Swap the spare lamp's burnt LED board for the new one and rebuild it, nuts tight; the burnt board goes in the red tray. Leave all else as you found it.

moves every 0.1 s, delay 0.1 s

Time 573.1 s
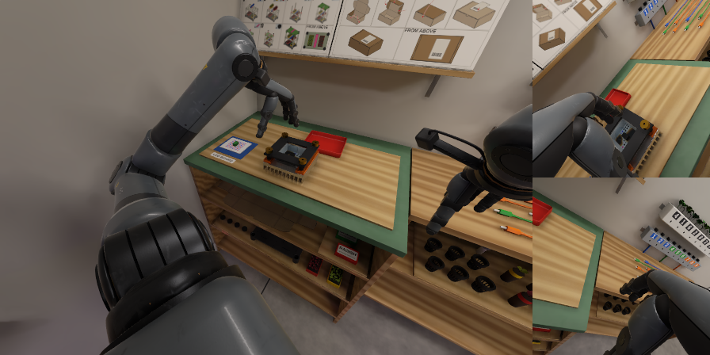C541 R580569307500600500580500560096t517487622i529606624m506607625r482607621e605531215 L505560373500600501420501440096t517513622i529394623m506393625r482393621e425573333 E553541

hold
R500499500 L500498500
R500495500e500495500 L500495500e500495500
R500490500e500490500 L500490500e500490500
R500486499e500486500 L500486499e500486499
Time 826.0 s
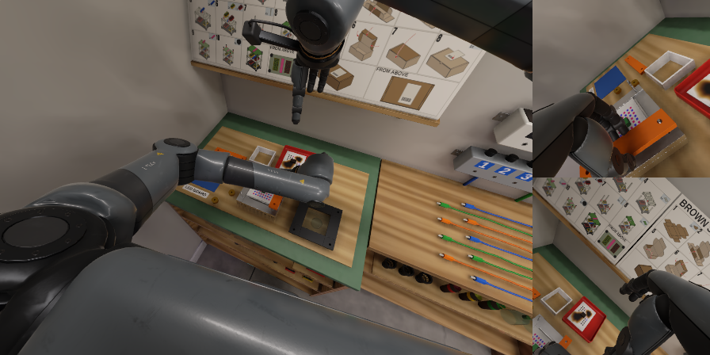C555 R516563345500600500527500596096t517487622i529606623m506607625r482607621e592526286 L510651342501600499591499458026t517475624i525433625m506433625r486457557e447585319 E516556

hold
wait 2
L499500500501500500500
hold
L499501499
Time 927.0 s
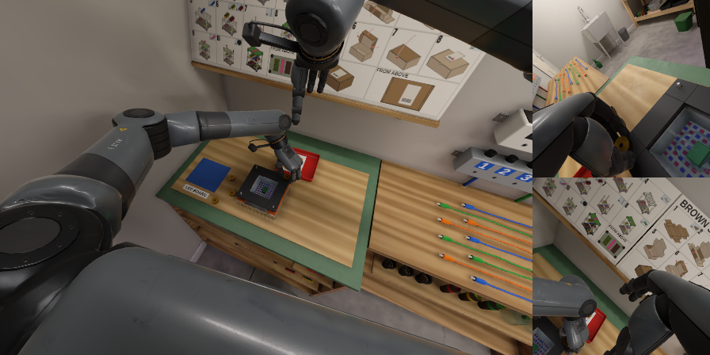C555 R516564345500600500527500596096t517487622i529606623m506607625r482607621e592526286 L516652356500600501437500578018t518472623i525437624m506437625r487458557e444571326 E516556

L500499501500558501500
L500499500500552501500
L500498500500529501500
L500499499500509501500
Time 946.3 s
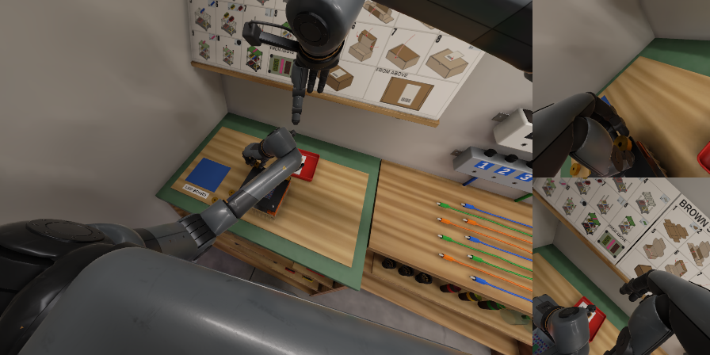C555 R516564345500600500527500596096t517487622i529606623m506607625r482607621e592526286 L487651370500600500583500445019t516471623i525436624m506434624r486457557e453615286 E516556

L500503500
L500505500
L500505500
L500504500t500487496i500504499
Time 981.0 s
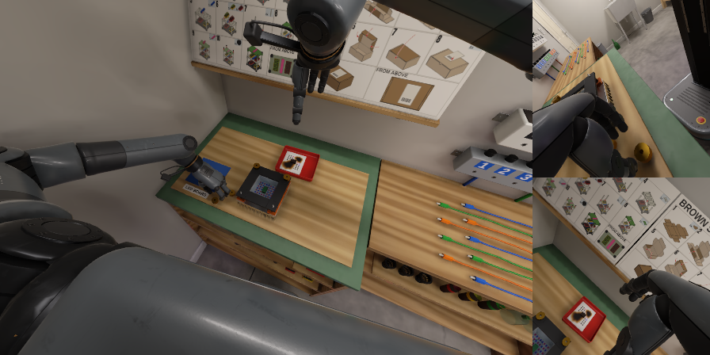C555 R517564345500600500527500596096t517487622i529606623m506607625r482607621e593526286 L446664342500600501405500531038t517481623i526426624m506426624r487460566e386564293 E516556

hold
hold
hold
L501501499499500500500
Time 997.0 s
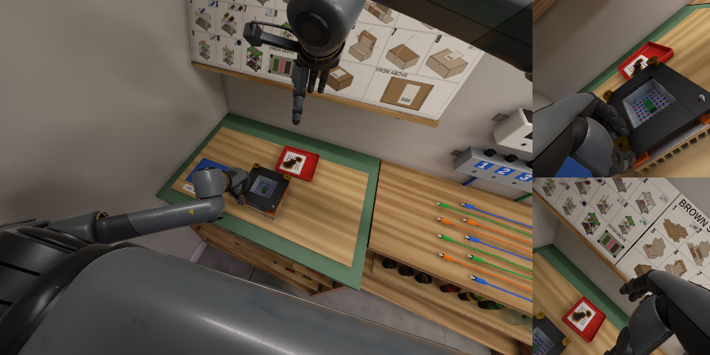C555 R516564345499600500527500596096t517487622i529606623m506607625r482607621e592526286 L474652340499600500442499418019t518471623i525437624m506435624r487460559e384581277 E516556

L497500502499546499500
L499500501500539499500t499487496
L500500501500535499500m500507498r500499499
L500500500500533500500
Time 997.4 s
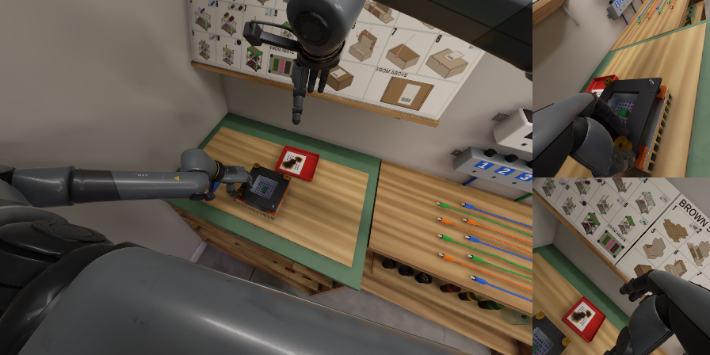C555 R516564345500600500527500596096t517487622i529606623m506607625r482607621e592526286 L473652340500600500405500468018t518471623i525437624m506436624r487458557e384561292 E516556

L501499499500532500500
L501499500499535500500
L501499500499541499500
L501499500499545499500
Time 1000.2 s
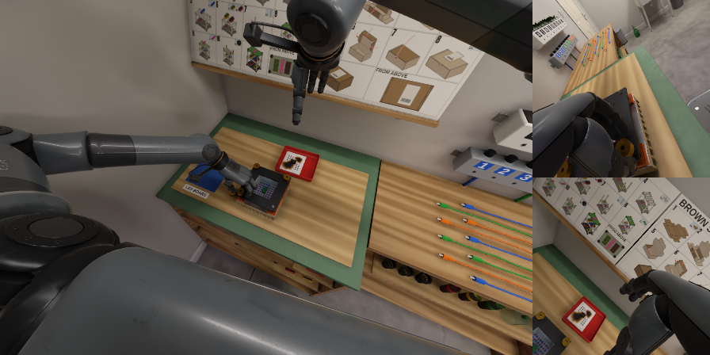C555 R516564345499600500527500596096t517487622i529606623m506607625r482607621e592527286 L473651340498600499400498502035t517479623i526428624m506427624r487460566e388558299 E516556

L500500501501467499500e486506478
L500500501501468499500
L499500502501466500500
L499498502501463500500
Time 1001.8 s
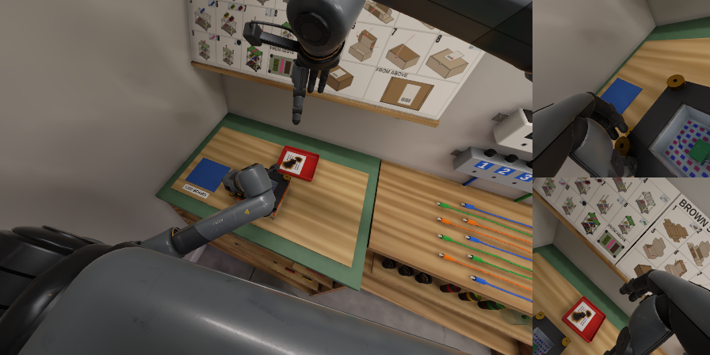C555 R516564345500600500527500596096t517487622i529606623m506607625r482607621e592526286 L473652340500600500576500436035t517479623i526427624m506427624r487460567e421616270 E516556

hold
hold
hold
hold
L501499500500501500500t500496500i500503500m500504500
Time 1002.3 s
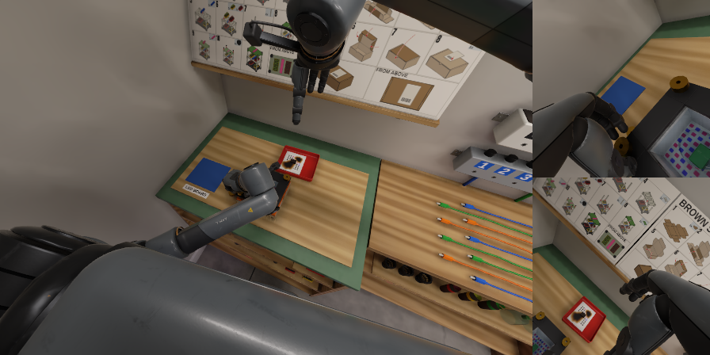C555 R516564345500600500527500596096t517487622i529606623m506607625r482607621e592526286 L473652340500600500577500437035t517479623i526427624m506427624r487460567e422616271 E516556

Lt500490500i499509500m500510500
L500499500500502500500t500498500i500501500m500501500
Lt501493499i500503500m500503499r500500498
L499500500500501500500t501487497i500505499m500504498r500500497
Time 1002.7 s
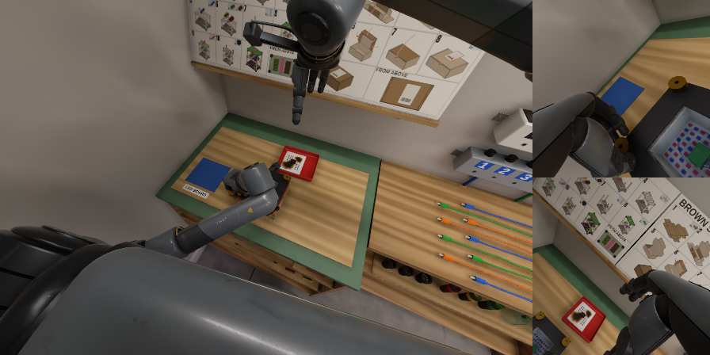C555 R516564345499600500527500596096t517487622i529606623m506607625r482607621e592526286 L473652340500600500576500435026t517474623i525432624m506432624r487460567e421616271 E516556

L500500499500505500500t502484495i499508498m500507497r500500497
L500500499501525500500t501485496m500505498r500500497e469486500
L500499499501547500500t501485496i500505499m500507498r500500497
L499499499500557500500m500508498r500500497
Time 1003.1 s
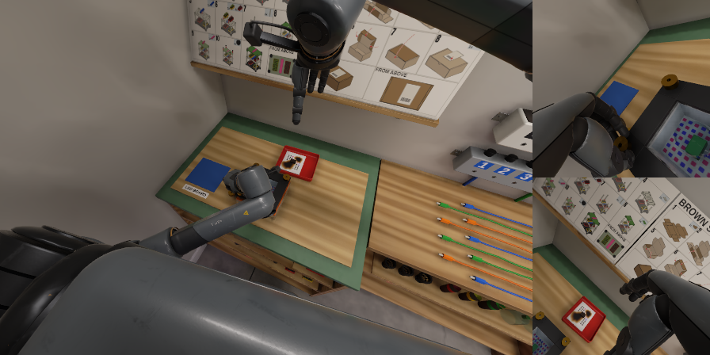C555 R516564345499600500527500596096t517487622i529606623m506607625r482607621e592526286 L473652340499600500556500417018t518470623i525437623m506434623r487460562e408610270 E516556

L498499499500559499500r500500497e440451504
L497500501500559499500r500500497
L497500502500559499500t499486496r500499498e456436517
L497500502500557499500m500506498r500499498
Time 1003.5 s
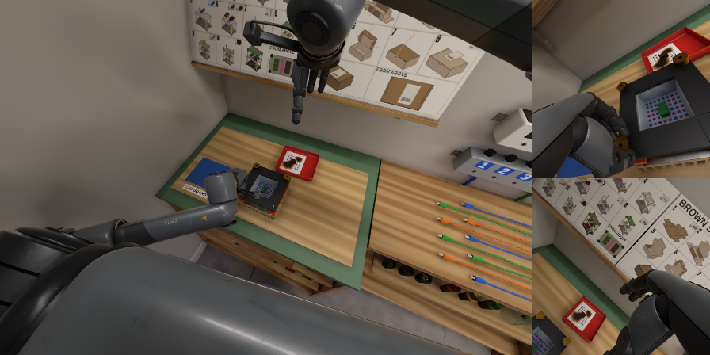C555 R516563345499600500527500596096t517487622i529606623m506607625r482607621e592526286 L474652340499600499471499404017t519470623i525437624m506435624r487460559e387587275 E516556

L496501502500554499500
L497500503500546499500
L499500502500538499500t498486496r500499499
L500500502500535500500
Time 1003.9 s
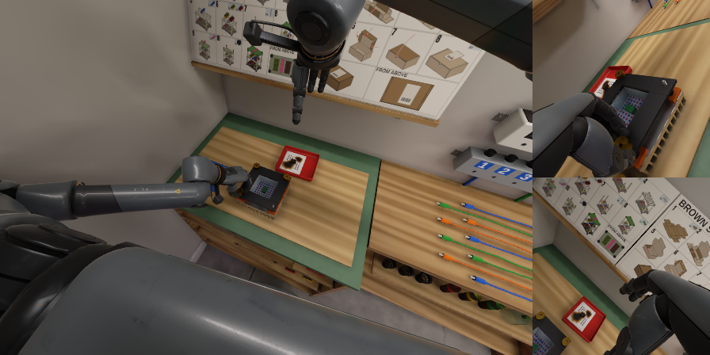C555 R516563345500600500527500596096t517487622i529606623m506607625r482607621e592526286 L473652340500600500414499449017t519470623i525437624m506435624r487459557e383564289 E516556

L500500501500533500500
L501500501500531500500
L502500500499532500500
L502499500499538499500
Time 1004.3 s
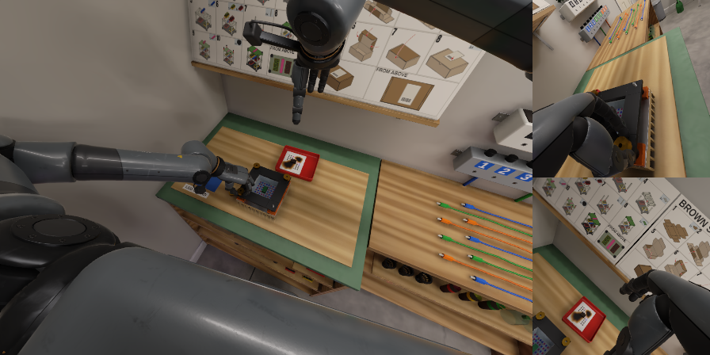C555 R516563345500600500527500596096t517487622i529606623m506607625r482607621e592526286 L473651340499600501400499495017t518470623i525437624m506435624r487458556e388556299 E516556

L502499500499543498500
L501499501499548499500
L501500501500554500500t498486495i500502499r500499500e531517527
L501500502500558499500
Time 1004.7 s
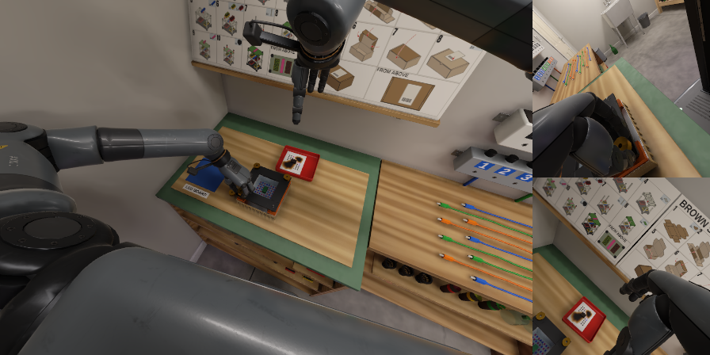C555 R517564345500600500527500596096t517487622i529606623m506607625r482607621e593526286 L473652340500600500419499558018t518470623i525438624m506435624r487458556e398563308 E516556

L501499502499559500500
L502499501500559500500e539509525
L502500500500559500500
L502500499500544500500
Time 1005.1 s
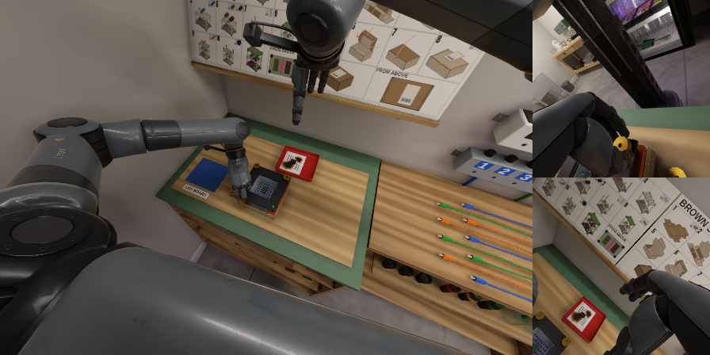C555 R517564345500600500527500596096t517487622i529606623m506607625r482607621e592526286 L472652340501600500494500600018t517470623i525437623m506434624r486457556e413568318 E516556

L502500498500520501500t499487496m500508497
hold
hold
L500500500
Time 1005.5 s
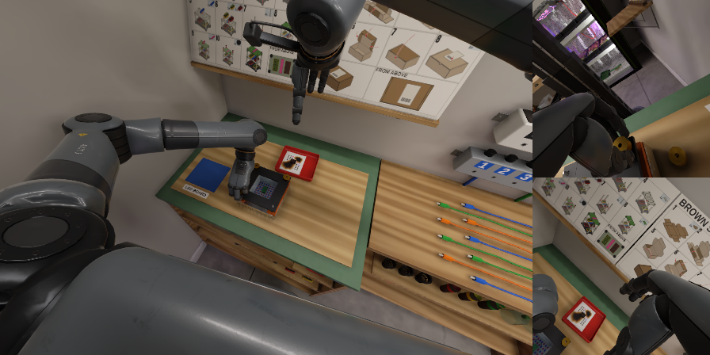C555 R516564345500600500527500596096t517487622i529606623m506607625r482607621e592526286 L472652341500600500522500598018t517470623i525437623m506434624r486457556e416568319 E516556

hold
hold
hold
hold
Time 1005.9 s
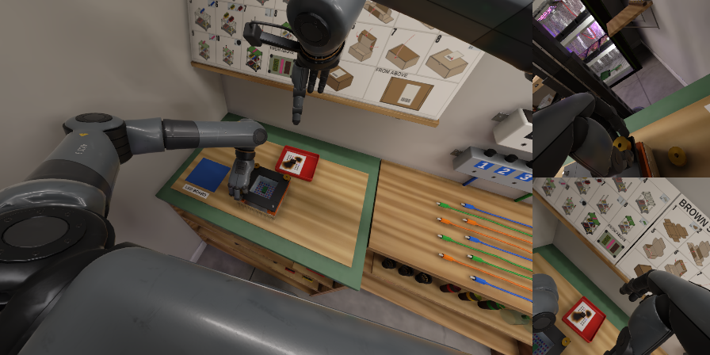C555 R516564345499600500527500596096t517487622i529606623m506607625r482607621e592526286 L472652341500600500522500598018t516470622i525437623m506434624r486457556e416568320 E516556

L501500498t499493498i500502499m500505498
L501500497500499500500t500499500i500501500m500501500
Lt500501500i500499500m500499500
L501499498500495500500t500501500i500498500m500498500
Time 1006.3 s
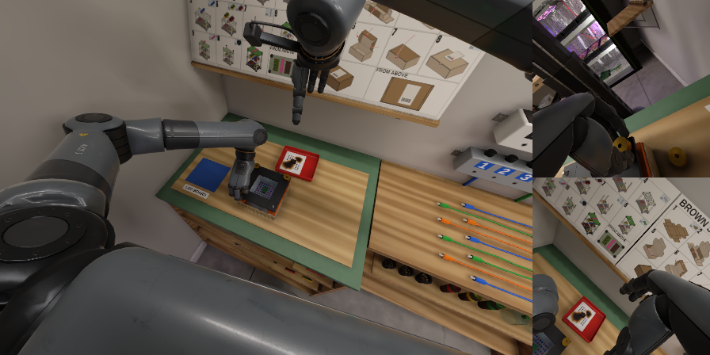C555 R516564345500600500527500596096t517487622i529606623m506607625r482607621e592526286 L472652340500600500521500598020t517472623i525437623m506434624r486457556e416568319 E516556

L501499499500475500500t500501499i500497500m500497500
L501498499500455500500t499501499i500497500m500497500
L501497499500446500500t500504500i501494501m500496500r500501503e467493481
L500497498500443500500t500505501r500502506
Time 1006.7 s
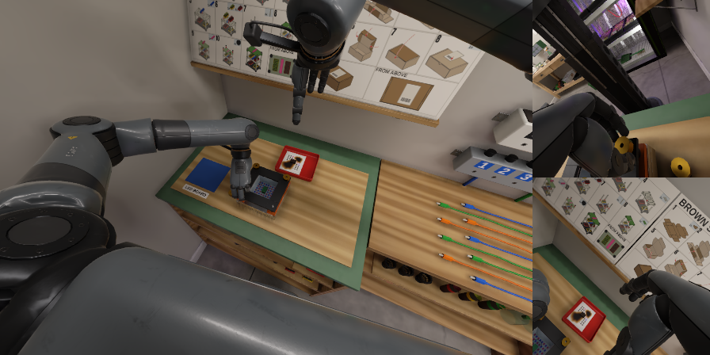C555 R516564345499600500527500596096t517487622i529606623m506607625r482607621e592526286 L473651340499600500475499597026t516474622i525434623m506431624r486457557e406567314 E516556

L501498498500443500500t500505501i500496501r500503507e463485474
L502499498500444500500t500502501i500498501r500501506
L503499498500446499500i500498500m500499500r500500504
L503500499501450500500
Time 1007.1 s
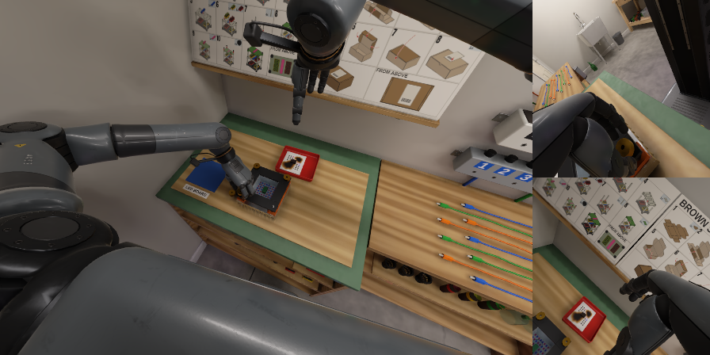C555 R516564345499600500527500596096t517487622i529606623m506607625r482607621e592527286 L473651340499600500410499544034t516479624i526428625m506428624r487460565e392560303 E516556

L501501500501456500500
L500501501501464499500r500500501
L500500501500468499500e488505481
L500499502501469499500
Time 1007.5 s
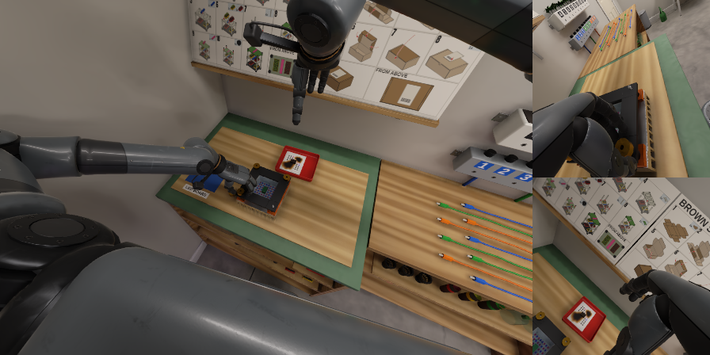C555 R516564345499600500527500596096t517487622i529606623m506607625r482607621e592527286 L473651340499600499401499484035t516479624i526428624m506427624r487459566e386558295 E516556

L499499502501467500500
L499499502501463500500
L499500502501456500500
L500499501501450500500
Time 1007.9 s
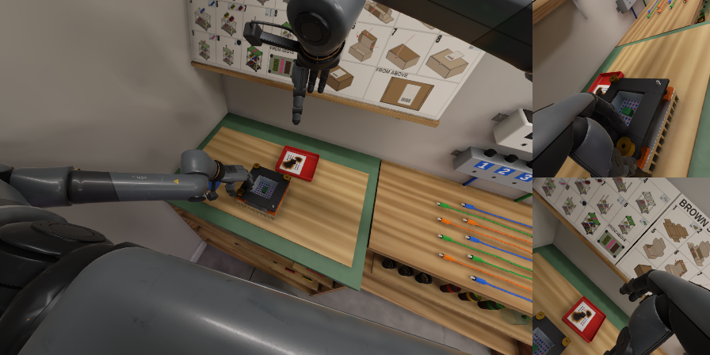C555 R516564345499600500527500596096t517487622i529606623m506607625r482607621e592526286 L473651340499600499418499442035t516479624i526428624m506427624r487459567e383566286 E516556

L500499500501445501500
L501500500501443501500
L501500499501443501500
L500501499501443502500
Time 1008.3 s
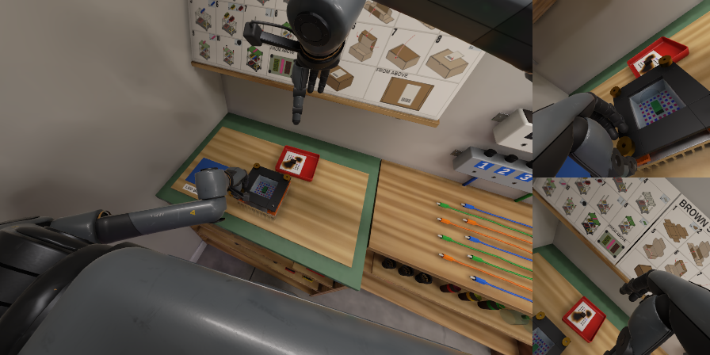C555 R517564345500600500527500596096t517487622i529606623m506607625r482607621e592526286 L473651340501600499495499400035t516479624i526428624m506427624r487459567e395598272 E516556

L499502499500449502500
L499503500500456501500e549531501
L500502501500465501500
L502500502499474501500
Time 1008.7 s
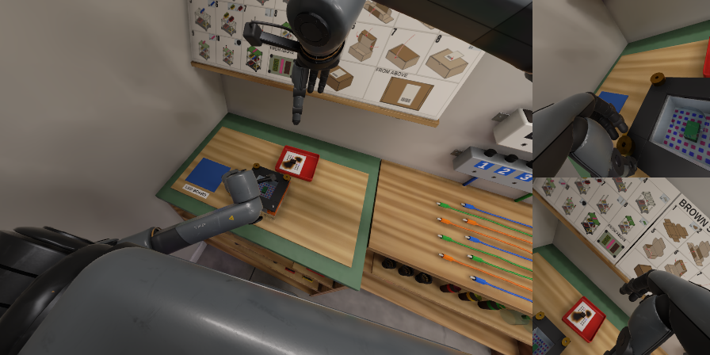C555 R516564345500600500527500596096t517487622i529606623m506607625r482607621e592526286 L473652340501600500563500423035t516479624i526428624m506427624r487459567e415613270 E516556

L502499502499485501500
L502500501500495501500
hold
hold
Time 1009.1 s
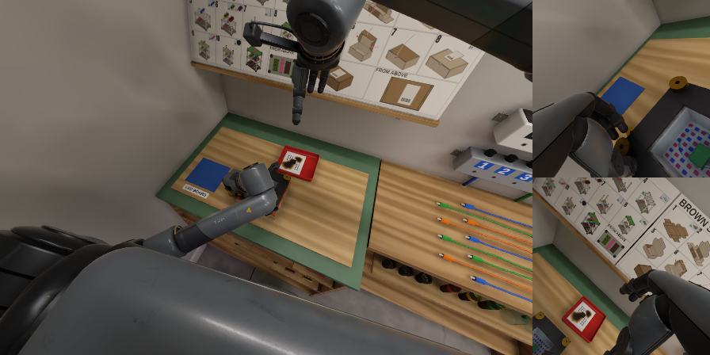C555 R516564345500600500527500596096t517487622i529606623m506607625r482607621e592526286 L473652340500600500577500436035t516479624i526428624m506427624r487459567e421615271 E516556

hold
hold
Lt500494500i500504501m500504501
L499500500500501500500i499510500m500510500
L499500499500502500500t500494500i500505500m500507500
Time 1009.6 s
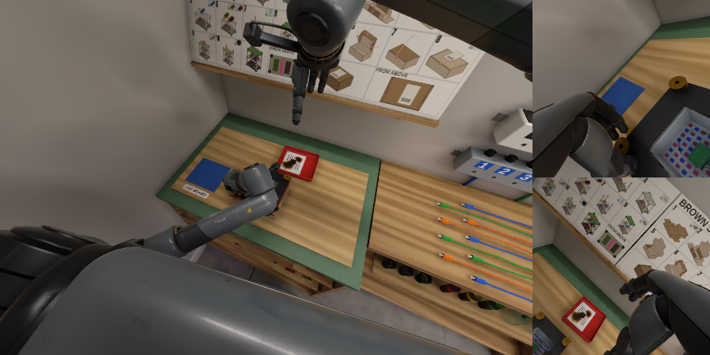C555 R516564345499600500527500596096t517487622i529606623m506607625r482607621e592526286 L473652340500600500576500435027t517475624i525432625m506432625r487459567e421615271 E516556

Lt500500499i499506500m500505500
L499501500500501500500t500496499i500502500m500500499
L500501500500506500500t501490497i500505498m500503498r500500498
L501500499500526500500t501483495i500506497m500506497r500500497e469486501
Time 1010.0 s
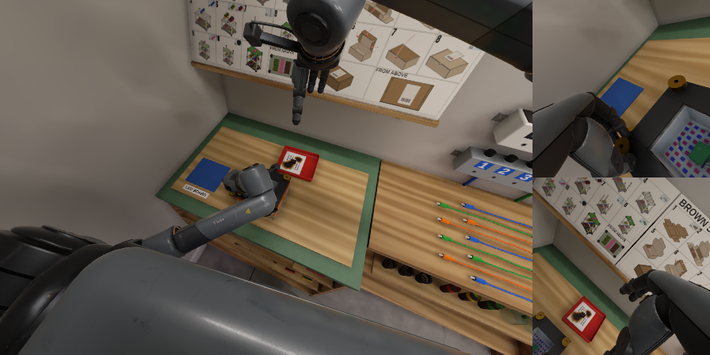C555 R516564345499600500527500596096t517487622i529606623m506607625r482607621e592526286 L473652340500600500573500432021t517473623i525437624m506435624r487459566e419615271 E516556

L501499498500547500500i500506498r500500497
L499499498500556500500t501485496m500507497r500500497e439459500
L498499499501559499500i500506499m500507498r500500497
L498499500500559499500r500500497e447441509
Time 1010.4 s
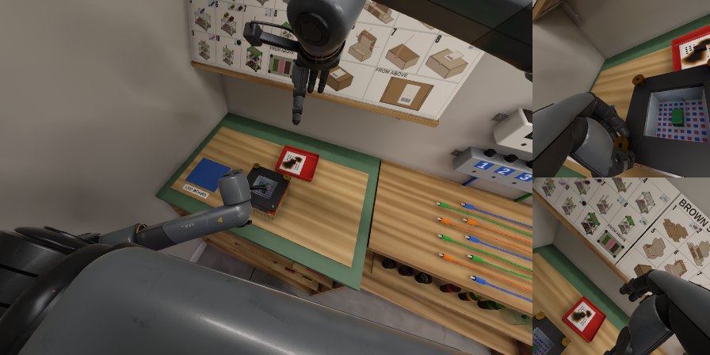C555 R516564345499600500527500596096t517487622i529606623m506607625r482607621e592527286 L474653340499600500503500400018t518471623i525437624m506436624r487459562e395599272 E516556

L497499501500559499500t499486496r500500497
L497500502500557499500
L496500502500555499500r500499497
L497500502500545499500
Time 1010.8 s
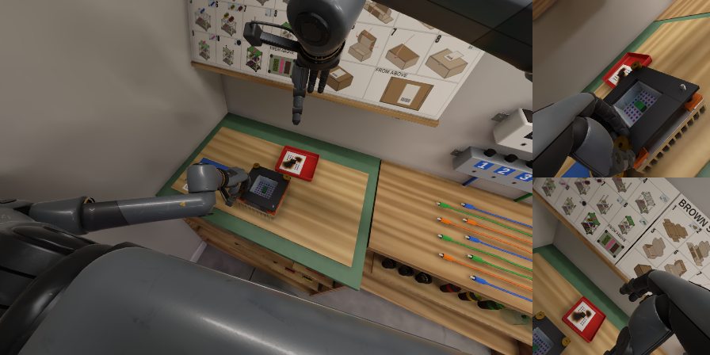C555 R516564345499600500527500596096t517487622i529606623m506607625r482607621e592526286 L473652340499600500426499433018t518471623i525437624m506435624r487459559e383572283 E516556

L498500502500536499500
L500500501500532500500r500499499
L500500500500531500500
L501500500499530500500
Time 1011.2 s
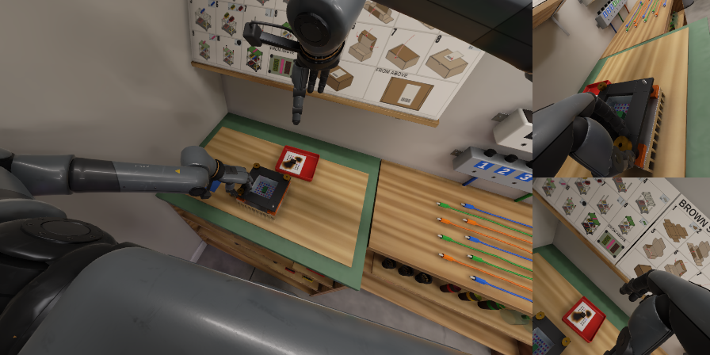C555 R516564345500600500527500596096t517487622i529606623m506607625r482607621e592526286 L473652340500600501403500477018t518471623i525437624m506435624r486458557e386557295 E516556

L502500499499531500500
L501499499499536500500
L502499499499542499500
R501500500 L501499500499548499500
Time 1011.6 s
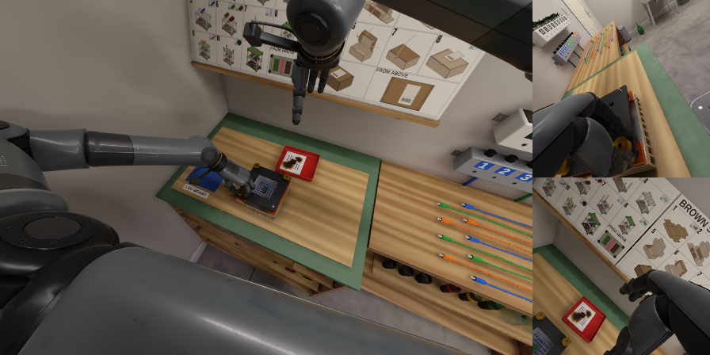C555 R516564345500600500527500596096t517487622i529606623m506607625r482607621e592526286 L473652340499600500403499522018t517471623i525438624m506435624r486458557e390557301 E516556

L500499501500553499500e529516526
L500499501500557500500
L500499501500559500500
L500500501499559500500e538509524
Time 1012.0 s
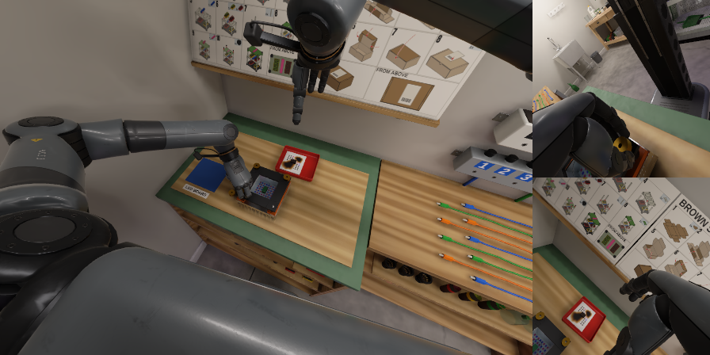C555 R517564345500600500527500596096t517487622i529606623m506607625r482607621e592526286 L472652340501600501459500591018t517471623i525438624m506435624r486458557e405565314 E516556

L500500500500559501500
L501500500500547501500
L501500499500523501500
R499499499 Lt500486496m500508497
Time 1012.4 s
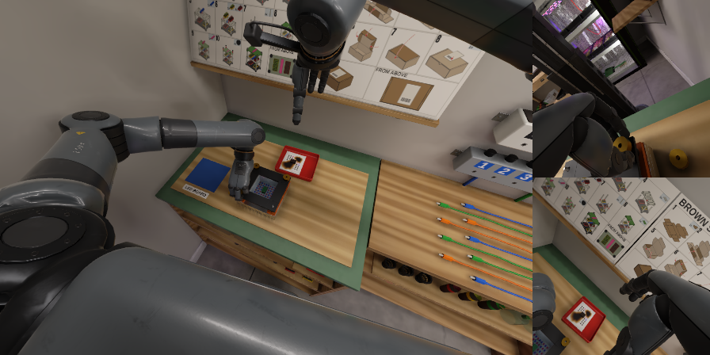C555 R517564345499600500527500596096t517487622i529606623m506607625r482607621e592526286 L472652340500600500521500598018t517471623i525438624m506435624r486458557e416567320 E516556

hold
hold
Lt500493498i500502499m500504498
L501500499499499500500t501500500i500499500m500501500
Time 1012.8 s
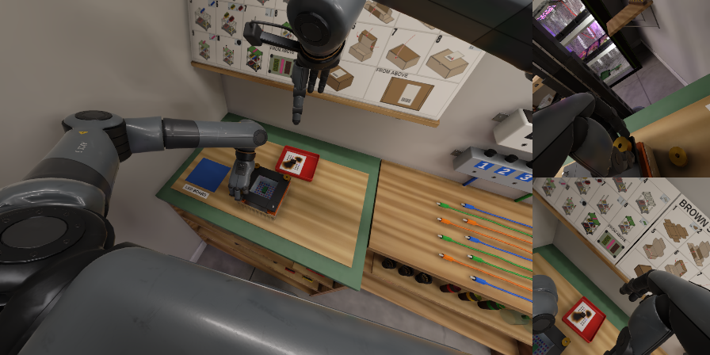C555 R517564345500600500527500596096t517487622i529606623m506607625r482607621e592526286 L472652340500600500522500598018t517472623i525438624m506436624r486458557e416567320 E516556

Lt500501500m500499500
L500500499500495500500t500501500i500498500m500498500
L500499499501475500500t500501500i500498500m500497500
L501497500500454500500t500502500i500497500m500497500e475494488
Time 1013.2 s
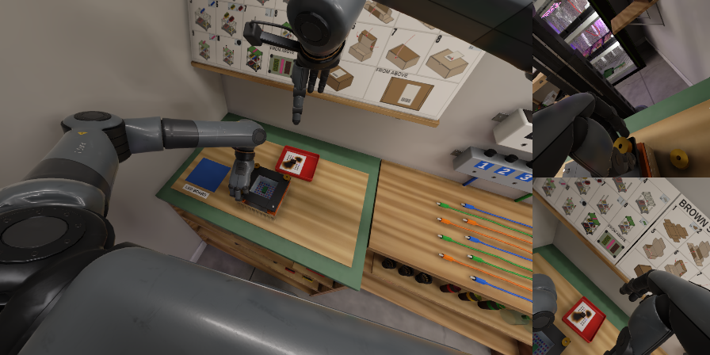C555 R516564345499600500527500596096t517487622i529606623m506607625r482607621e592526286 L472652340500600500505500600023t517474623i525436624m506433624r486458557e414567319 E516556

L500497499500445500500t500506500i501493500m500494500r500501504
L500497499500444500500t500505500i501493500r500501505
L502498498500443500500t500502500r500501505e465487475
L503499498500443500500r500501505
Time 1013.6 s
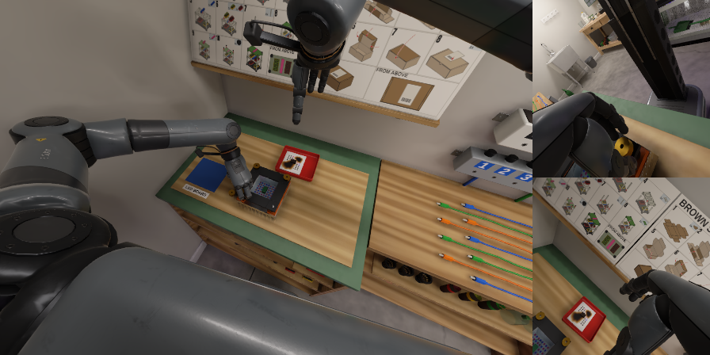C555 R517564345500600500527500596096t517487622i529606623m506607625r482607621e593526286 L473651340499600500428499570034t517479623i526429624m506428624r487459561e399563309 E516556

L503499498500447500500r500501505
L503500499500451500500e478479480
L501501500501458500500
L500500501501464499500e486495482
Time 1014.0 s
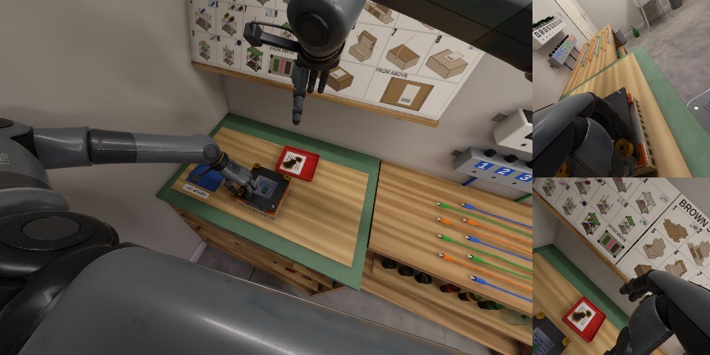C555 R517564345499600500527500596096t517487622i529606623m506607625r482607621e592526286 L473652340498600500400498504034t517479623i526428624m506428624r487460566e389555301 E516556

L500500501500468499500e486507479
L500500501501470499500
L500499502501468499500t500501500
L500498502501465499500
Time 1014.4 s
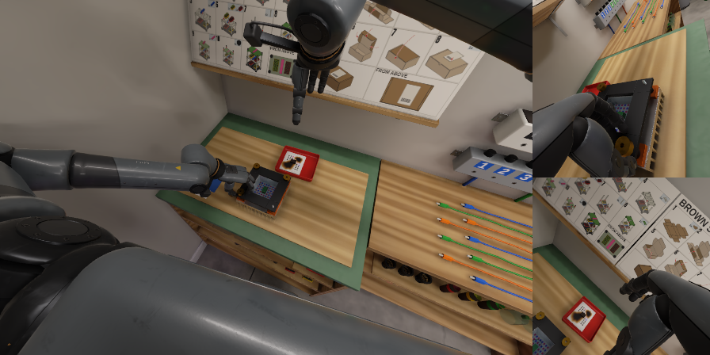C555 R517564345499600500527500596096t517487622i529606623m506607625r482607621e592526286 L473652340499600499410499457034t517479623i526428624m506428624r487460566e384561291 E516556

L500499502501458500500
L499499502501451500500
L500499501501446500500
L501499499501443501500
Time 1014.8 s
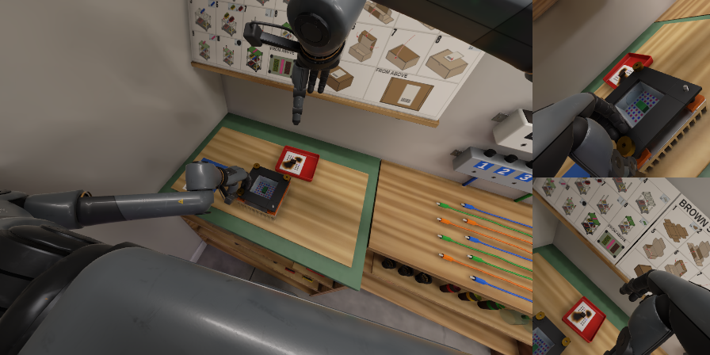C555 R517564345500600500527500596096t517487622i529606623m506607625r482607621e593527286 L473652340500600499459499409035t517479623i526428624m506428624r487460566e385582278 E516556

L501500499501442501500
L501500499501443501500
L500501499500447501500e552547497
L499503500500453501500
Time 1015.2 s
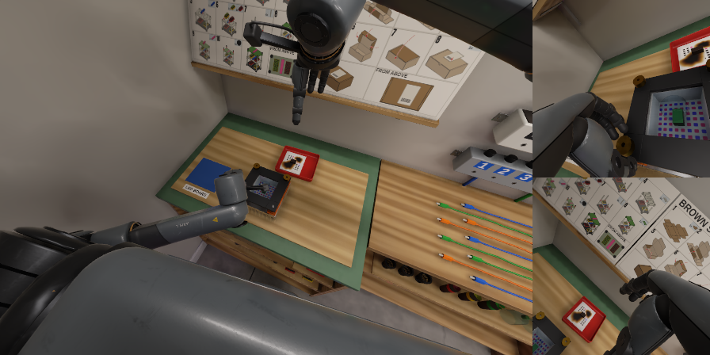C555 R516564345500600500527500596096t517487622i529606623m506607625r482607621e592526286 L473652340501600500541499409035t517479623i526428624m506428624r487460566e404606272 E516556

L499502501500461502500
L501501503500471501500
L502500503500483501500e521508506
hold
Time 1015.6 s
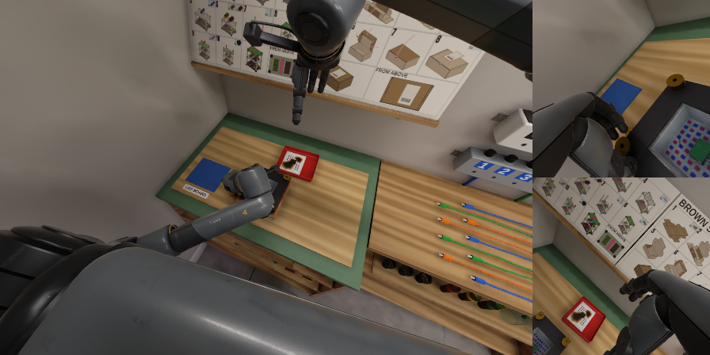C555 R516564345500600500527500596096t517487622i529606623m506607625r482607621e592526286 L473653340500600500576500435035t517479623i526428624m506428624r487460566e419614273 E516556

hold
L500500499500500500500
Lt500499500m500501500
Lt500493500i499506500m500506500
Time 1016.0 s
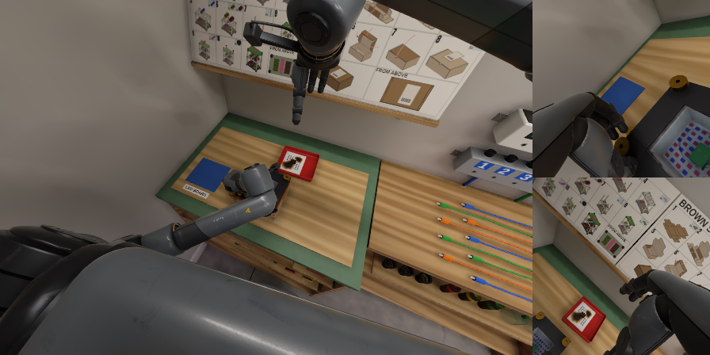C555 R517564345500600500527500596096t517487622i529606623m506607625r482607621e592526286 L473653340500600500577500436035t517479623i526428624m506428624r487460566e419614273 E516556

L500499500500501500500t500494500i500505500m500505500
Lt501490498m500504499r500500499
L500500500500502500500t500502500m500502500r500500501
Li500503501m500504501r500500501
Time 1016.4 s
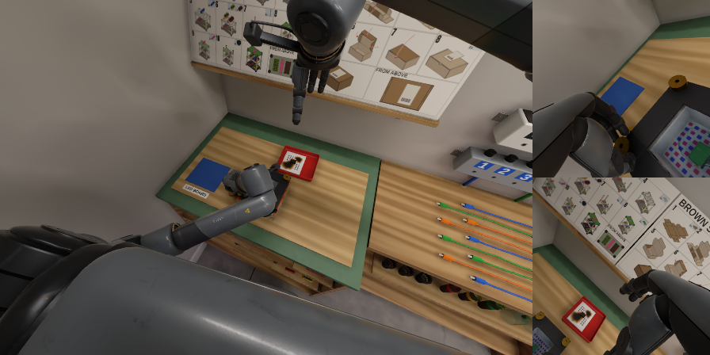C555 R516564345499600500527500596096t517487622i529606623m506607625r482607621e592526286 L473653340500600500576500435024t517474623i525433624m506433624r487460566e419614273 E516556

L499499500500503500500
L500499499500519500500i500504500m500503500
L502500498500540499500t501487498i500506498m500505498r500500498
L501500498500551499500t502474493i499511496m500511495r500500497e444464500
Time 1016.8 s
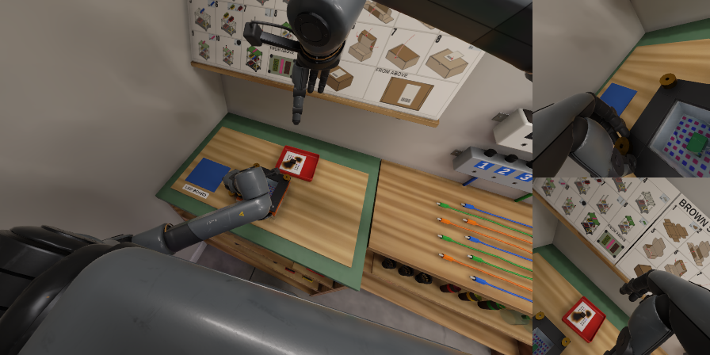C555 R516564345499600500527500596096t517487622i529606623m506607625r482607621e592526286 L473652340500600500552500415021t517474623i525437625m506436625r487460567e409609272 E516556

L500499498501554499500t503468488i499515494m500515493r500500497
L499499500501554499500m500515493r500500497e450448506
L499500501500554500500t503470488i499517494m500517492r500500497
L498500502500553500500m500516493r500500497
